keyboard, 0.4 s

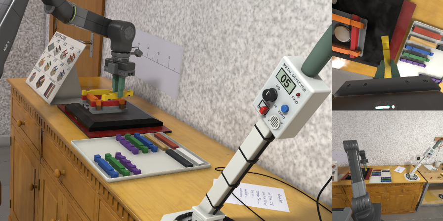R -136 406 1599, 0 100 -1, 79 -1 -62, 15. Base. Camera 559, 3 27 96, 99 -10 0

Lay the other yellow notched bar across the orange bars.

> a34 f13 w97 e18 x7
